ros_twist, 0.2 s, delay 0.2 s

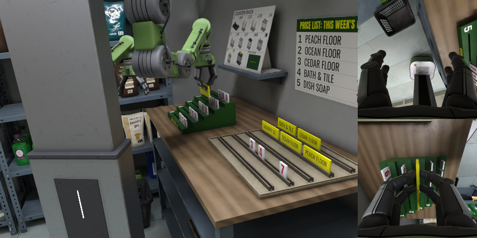R 509 -307 212, -1 -1 -100, -43 90 0, 0, tips 19 -7 146, 18 9 146, -18 9 146, -18 -7 146. L 639 102 167, 0 0 -100, 0 -100 0, 126, tips 18 74 147, 18 -74 147, -18 -74 147, -18 74 147. Base. Camera -842 -469 503, 93 21 -31, 19 -98 -9

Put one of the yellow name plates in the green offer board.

right_twist: {linear: {x: 0.119, y: 0.206, z: -0.019}, angular: {x: 0.00, y: 0.00, z: 0.00}}
right_gripper: {position: 0.000}
right_thumb: {thumb_x: 0.000, thumb_y: 0.000, thumb_z: 0.000}
right_index: {index_x: 0.000, index_y: 0.000, index_z: 0.000}
right_middle: {middle_x: 0.000, middle_y: 0.000, middle_z: 0.000}
right_ring: {ring_x: 0.000, ring_y: 0.000, ring_z: 0.000}
left_twist: {linear: {x: 0.000, y: 0.000, z: 0.000}, angular: {x: 0.00, y: 0.00, z: 0.00}}
left_gripper: {position: 0.126}
left_thumb: {thumb_x: 0.000, thumb_y: 0.000, thumb_z: 0.000}
left_index: {index_x: 0.000, index_y: 0.000, index_z: 0.000}
left_middle: {middle_x: 0.000, middle_y: 0.000, middle_z: 0.000}
left_ring: {ring_x: 0.000, ring_y: 0.000, ring_z: 0.000}
cmd_vel: {linear: {x: 0.000, y: 0.000}, angular: {z: 0.00}}
